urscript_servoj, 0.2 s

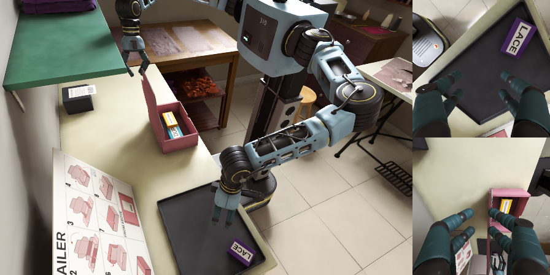R joints 104 38 -107 83 110 -70 -138, 559 -140 1035, 7 26 -96, -100 3 -7, 23, tips 19 -20 131, 19 19 131, -19 20 131, -19 -20 131. L joints 91 73 -114 85 93 -67 -118, 460 460 883, 0 -1 -100, 63 77 -1, 64, tips 19 40 131, 19 -41 131, -19 -41 131, -19 41 131. Torso joints 743. Base. Camera 690 719 1517, -35 -62 -71, -90 42 7
servoj([1.8117, 0.6608, -1.8661, 1.4471, 1.9257, -1.2191, -2.4105]) # right
rq_move(202) # right
set_thumb([0.019, -0.020, 0.131]) # right
set_index([0.019, 0.019, 0.131]) # right
set_middle([-0.019, 0.020, 0.131]) # right
set_ring([-0.019, -0.020, 0.131]) # right
servoj([1.5842, 1.2695, -1.9818, 1.4826, 1.6180, -1.1723, -2.0550]) # left
rq_move(108) # left
set_thumb([0.019, 0.040, 0.131]) # left
set_index([0.019, -0.041, 0.131]) # left
set_middle([-0.019, -0.041, 0.131]) # left
set_ring([-0.019, 0.041, 0.131]) # left
set_torso([0.743])
set_base([0.000, 0.000, 0.0000])

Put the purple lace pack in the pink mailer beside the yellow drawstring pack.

servoj([1.8117, 0.6599, -1.8662, 1.4461, 1.9258, -1.2198, -2.4107]) # right
rq_move(201) # right
set_thumb([0.019, -0.021, 0.131]) # right
set_index([0.019, 0.020, 0.131]) # right
servoj([1.5252, 1.2743, -1.9599, 1.2645, 1.6985, -1.1487, -2.6049]) # left
set_index([0.019, -0.041, 0.132]) # left
set_middle([-0.019, -0.041, 0.132]) # left
